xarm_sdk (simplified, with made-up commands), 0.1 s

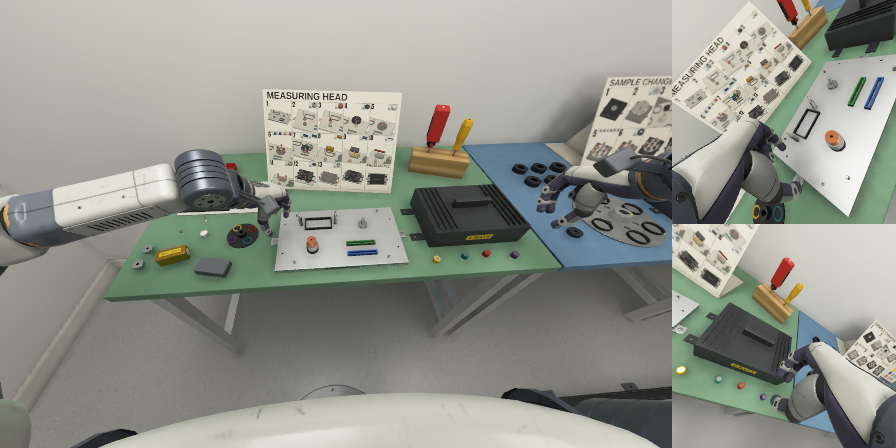R 395 -455 190, 0 0 -100, 98 -21 0, 26, tips 15 26 124, 23 67 125, 6 67 125, -10 40 66, -21 39 60. L 501 105 100, 0 0 -100, -86 51 -1, 34, tips 15 -12 124, 15 -77 126, 6 -44 74, -10 -40 66, -21 -39 59. Base. Head -5 49. Camera 128 -6 511, 65 -5 -76, -8 -100 0
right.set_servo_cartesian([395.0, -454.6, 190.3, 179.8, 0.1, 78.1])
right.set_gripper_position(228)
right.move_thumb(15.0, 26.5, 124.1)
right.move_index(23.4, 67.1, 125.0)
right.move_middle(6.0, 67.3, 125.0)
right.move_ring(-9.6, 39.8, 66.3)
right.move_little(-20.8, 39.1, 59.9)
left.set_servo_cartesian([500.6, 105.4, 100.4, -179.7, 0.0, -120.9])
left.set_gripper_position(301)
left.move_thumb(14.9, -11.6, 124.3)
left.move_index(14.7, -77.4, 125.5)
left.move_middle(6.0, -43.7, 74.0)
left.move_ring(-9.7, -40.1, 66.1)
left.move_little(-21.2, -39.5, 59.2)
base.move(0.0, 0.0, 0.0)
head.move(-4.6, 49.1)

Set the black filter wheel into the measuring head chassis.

right.set_servo_cartesian([395.4, -455.2, 190.7, 179.8, 0.1, 78.1])
right.set_gripper_position(227)
right.move_thumb(15.1, 26.4, 124.1)
right.move_index(23.9, 66.6, 125.5)
right.move_middle(6.0, 66.9, 125.5)
right.move_ring(-9.7, 39.7, 66.2)
right.move_little(-20.6, 39.1, 60.1)
left.set_servo_cartesian([516.2, 149.3, 90.4, -179.7, 0.0, -112.4])
left.set_gripper_position(269)
left.move_thumb(15.9, -11.6, 124.3)
left.move_index(14.6, -75.9, 125.5)
left.move_middle(6.0, -43.8, 74.0)
left.move_ring(-9.8, -40.1, 66.2)
left.move_little(-21.8, -39.5, 58.6)
